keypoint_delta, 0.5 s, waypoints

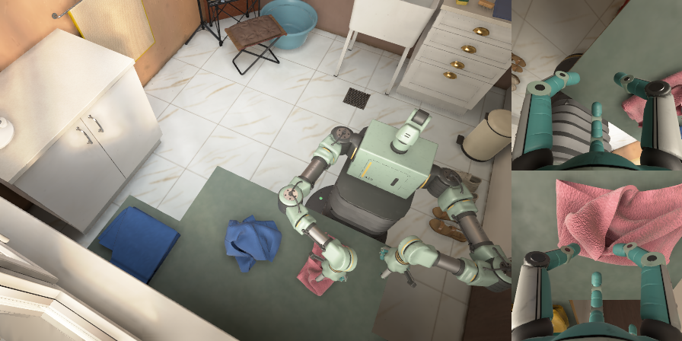R 294 1306 267, 0 100 0, 85 0 53, 56, tips 0 -36 147, 31 18 147, -31 18 147. L 525 1276 286, 0 100 -1, -68 -1 -73, 59, tips 0 37 147, 32 -18 147, -32 -19 146. Base. Camera 2183, 0 87 49, 100 0 0

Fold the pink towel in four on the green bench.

R501523498504500503496500498i501500500m500500500 L499500500497499498504499503t500500500i500500500m501501500 B500500500
